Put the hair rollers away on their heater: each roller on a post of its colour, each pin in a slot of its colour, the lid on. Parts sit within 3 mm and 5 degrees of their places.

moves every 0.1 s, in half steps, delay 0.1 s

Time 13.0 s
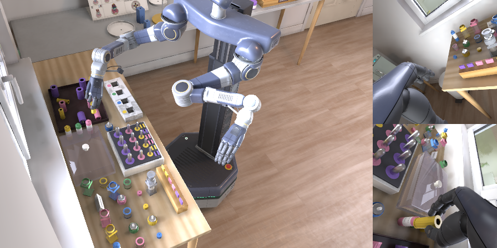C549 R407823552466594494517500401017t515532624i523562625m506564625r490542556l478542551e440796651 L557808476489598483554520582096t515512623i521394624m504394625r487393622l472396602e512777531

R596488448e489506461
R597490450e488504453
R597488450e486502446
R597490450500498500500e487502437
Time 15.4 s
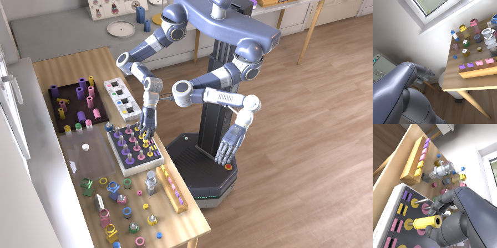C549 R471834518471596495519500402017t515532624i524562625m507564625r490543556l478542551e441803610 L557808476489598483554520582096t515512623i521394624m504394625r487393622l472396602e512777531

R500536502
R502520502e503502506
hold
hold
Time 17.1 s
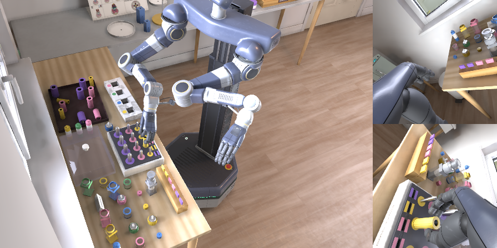C549 R471838518471596494519500402027t515526624i524568625m506568625r490541560l478541555e442805613 L557808476489598483554520582096t515512623i521394624m504394625r487393622l472396602e512777531

R460426540499514496500m500506500r500499505l500500502
R437456558499520494500r500500502e482492560
R423490571499524492500r500500501e498510588
R418512574498526490500l501499502e516522601
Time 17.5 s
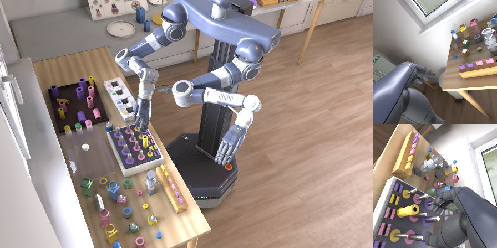C549 R462824526473596496509499400040t515520624i524574625m506575625r490540566l478540558e438802618 L557808476489598483554520582096t515512623i521394624m504394625r487393622l472396602e512777531

R420520573498526490500e528524599
R420522573499524492500e535520591
R420522573499524492500e538516585
R420520573499526492500e540512574
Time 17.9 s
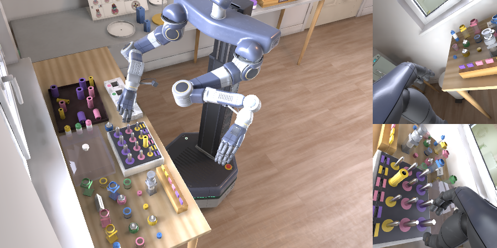C549 R444828542480598499490497401041t515519624i524574625m506575625r490540566l479539560e444807640 L557808476489598483554520582096t515512623i521394624m504394625r487393622l472396602e512777531

R420522573499526492500e540508566
R420522573499526492500e539506556
R418522574499526492500e535502547
R418520574499526492500e529500539
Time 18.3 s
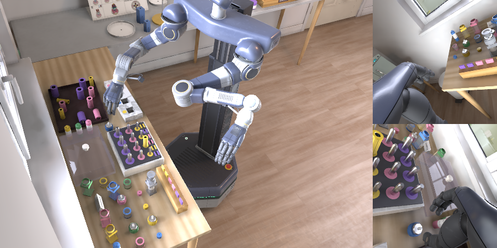C549 R427833558486599501471496404041t515519624i524574625m506575625r490540566l479539560e453809655 L557808476489598483554520582096t515512623i521394624m504394625r487393622l472396602e512777531

R420520573499526492500e524498532
R420520573499526492500e519498525
R420520573499526492500e514496520
R420522573499526492500e507494515
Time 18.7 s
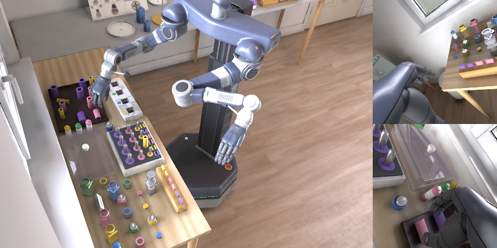C549 R409838574493600501452498412041t515519624i524574625m506575625r490540566l479539560e459809663 L557808476489598483554520582096t515512623i521394624m504394625r487393622l472396602e512777531

R423520571497524494500e500492512
R437516558497520494500
R453510545499516496500
R476504525
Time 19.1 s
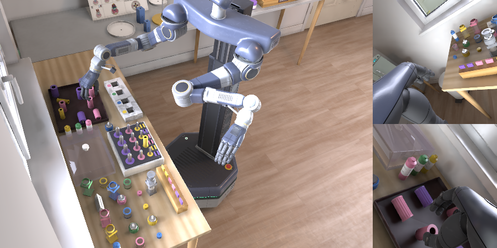C549 R392843589499600500437499422041t515519624i524574625m506575625r490540566l479539560e460807666 L557808476489598483554520582096t515512623i521394624m504394625r487393622l472396602e512777531

R495500507500502500500
R502498500
hold
hold
hold
